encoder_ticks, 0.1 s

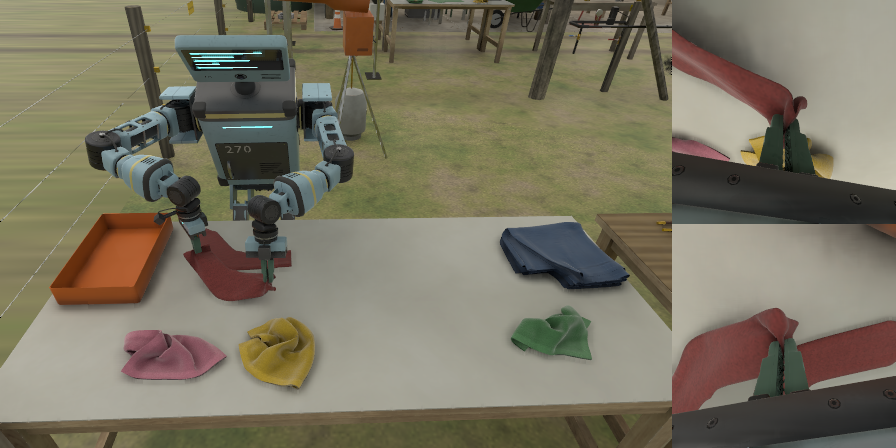R joints 119 33 -102 98 -89 79 -56, 517 -150 88, 1 0 -100, -86 -51 -1, 4. L joints 110 14 -89 64 -106 77 -133, 663 80 86, 26 -1 -97, 8 100 1, 5. Torso joints 411. Base. Camera 1580 203 931, -81 6 -58, 7 100 1
3405,2426,888,3161,1033,2948,1405,4,3300,2202,1032,2776,838,2923,539,5,411,0,0,2048

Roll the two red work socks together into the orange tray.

3420,2453,894,3234,1037,2962,1449,6,3311,2246,1032,2888,836,2950,603,7,412,0,0,2048
